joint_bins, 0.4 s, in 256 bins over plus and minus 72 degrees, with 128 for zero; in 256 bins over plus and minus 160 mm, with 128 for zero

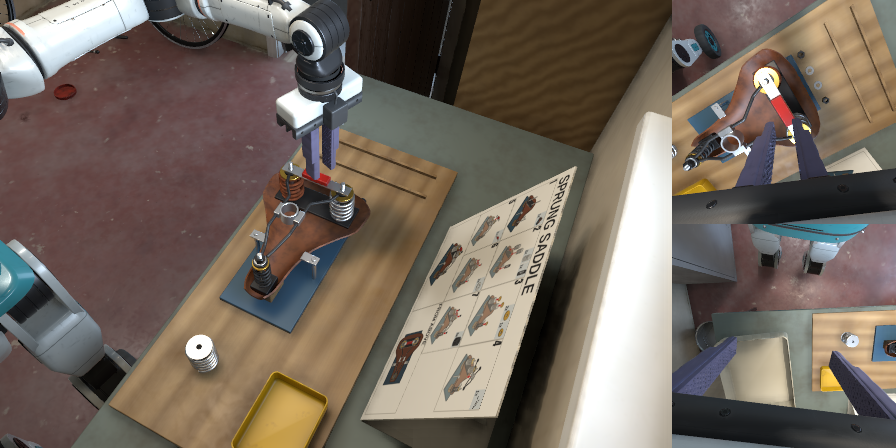R joints 130 14 -90 94 -51 96 -98, 342 -6 389, 0 0 -100, 0 100 0, 128. L joints 60 90 -52 90 90 -98 -11, 369 572 195, 1 0 -100, 20 98 0, 24. Torso joints 384. Base. Camera 746 100 870, -34 47 -81, 79 61 2

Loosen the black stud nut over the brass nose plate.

128 128 128 128 128 128 128 255 127 123 131 145 129 125 71 47 128 128 128 128
